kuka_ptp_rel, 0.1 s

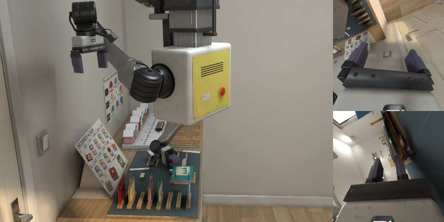R joints 46 31 -105 61 127 -99 137, 278 -229 62, -94 27 -20, 14 -23 -96, 32. L joints 113 -12 46 137 36 101 40, 140 391 671, -3 -1 -100, -1 100 -1, 94. Torso joints 652. Base. Camera -829 1178 855, 61 -74 -27, -78 -63 -3

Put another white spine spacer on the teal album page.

R: PTP_REL {A1 0.60, A2 -1.19, A3 -0.16, A4 -1.68, A5 -1.38, A6 -1.84, A7 -2.96}
